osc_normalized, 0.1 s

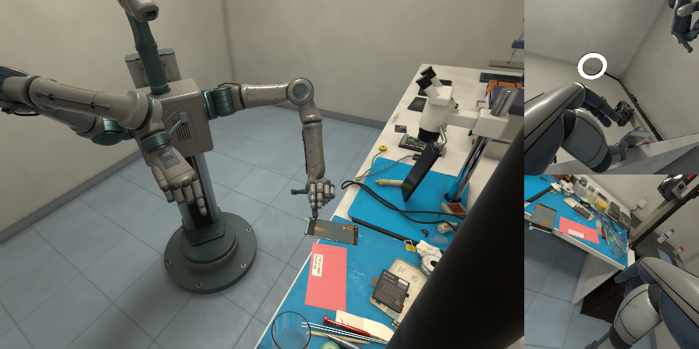R 534 0 154, 0 0 -100, 95 31 0, 65, tips 15 -10 122, 16 103 119, 6 37 87, -9 31 79, -18 32 71. L 574 319 10, 86 -50 -10, -9 4 -100, 30, tips 15 -25 121, 24 -69 123, 6 -70 122, -9 -31 77, -18 -32 70. Camera 1022 18 582, -74 24 -63, 37 93 -7

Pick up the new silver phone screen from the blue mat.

[0.000, 0.000, 0.000, 0.000, 0.000, 0.000, -0.40, 0.000, 0.000, 0.000, 0.000, 0.000, 0.000, 0.000, 0.000, 0.000, 0.000, 0.000, 0.000, 0.000, 0.000, 0.000, 0.001, 0.002, -0.001, 0.000, 0.000, 0.000, 0.27, 0.000, 0.000, 0.000, 0.000, 0.000, 0.000, 0.000, 0.000, 0.000, 0.000, 0.000, 0.000, 0.000, 0.000, 0.000]
